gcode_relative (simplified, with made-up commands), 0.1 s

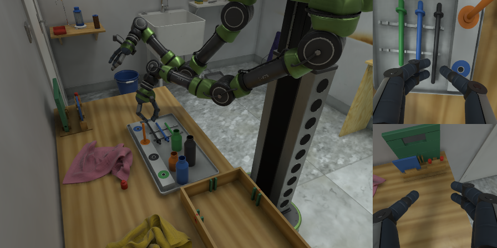R 575 -561 246, 69 -12 -71, -17 -99 0, 56, tips 0 -37 145, 12 36 147, -12 36 147. L 500 -263 72, 0 26 -97, 100 -1 0, 16, tips 0 17 145, 12 -16 146, -12 -16 146. Base. Camera 790 755 786, -35 -74 -58, -90 43 0

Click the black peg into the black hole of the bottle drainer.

T1 G91 G1 X0.0 Y0.0 Z0.0 A0.0 B0.0 C0.0 S56.6
T2 G91 G1 X0.1 Y-0.3 Z-9.3 A0.0 B-0.2 C0.2 S15.7
